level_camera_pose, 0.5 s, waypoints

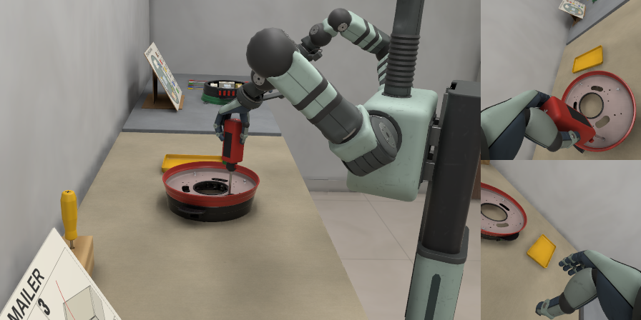R 152 334 1641, -1 100 0, -99 -1 16, 70, tips 12 -2 104, 17 81 106, 3 81 105, -11 81 102. L 0 389 1281, -1 100 1, 77 1 -63, 37, tips 14 -13 104, 17 -61 105, 3 -63 105, -11 -56 102. Base. Camera 611, 2 33 94, 100 -5 0
R538583660499600500401499516070t500500500i500500500m500500500r500500500 L500597570499600501577501437037t500500500i500500500m500500500r500500500 B500500500

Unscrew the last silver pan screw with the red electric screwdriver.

R538583660500600500401500516070i500501500 L500599570500600500577500437022t501470492i500515496m500509498r501503499
